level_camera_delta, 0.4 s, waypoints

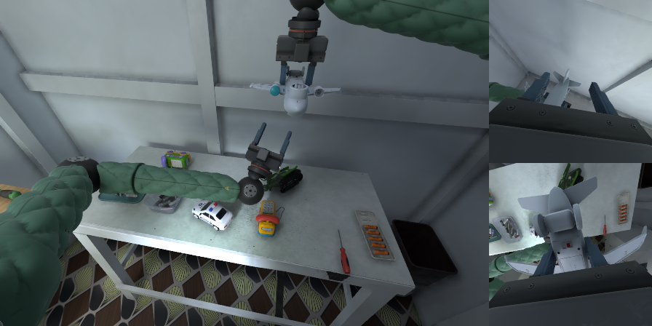R 133 186 531, 1 100 0, 99 -1 -15, 52. L 101 326 557, 41 -62 67, -89 -11 44, 76. Base. Head 9 39. Camera 684, 0 64 77, 100 0 0

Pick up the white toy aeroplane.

R501500500500500500490 L517472453565482470500 B500500500
